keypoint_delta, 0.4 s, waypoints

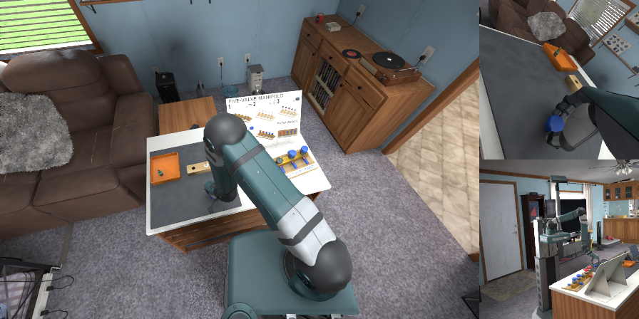R -130 898 386, 0 100 0, -65 0 76, 30, tips 15 24 124, 24 69 125, 7 70 125. Base. Head 0 56. Camera 1744, 0 83 56, 100 0 0

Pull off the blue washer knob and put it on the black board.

R500510500501501496496500503t500498500i500502500m500502500 B500500500 E499500
